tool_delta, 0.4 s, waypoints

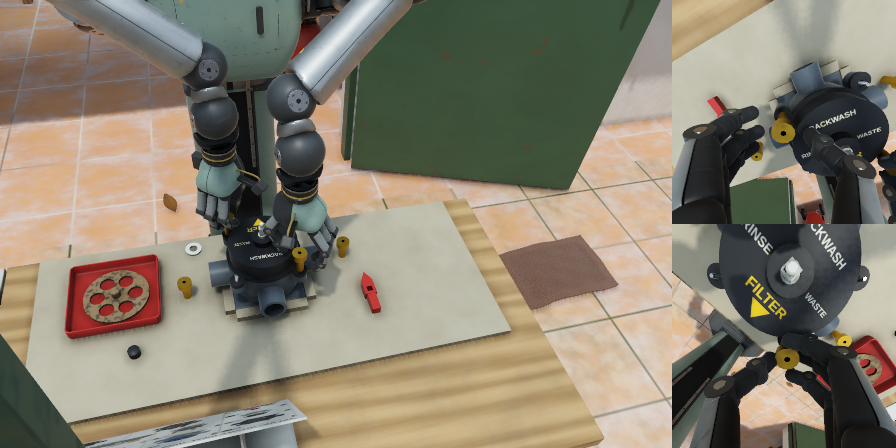R -176 775 739, -1 100 1, -43 0 -91, 20, tips 0 -16 143, 23 7 142, 0 22 147, -23 7 142. L -32 770 651, -1 100 1, -97 -1 26, 44, tips 0 32 145, 23 -37 147, 0 -30 146, -23 -36 147. Base. Camera 930, 3 73 68, 100 -4 0

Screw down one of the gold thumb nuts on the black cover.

R501503499500500611485t500504499i500507503m500491498r500506503 L500500502500500390501t500501500i500504500m500499500r500504500 B500500500
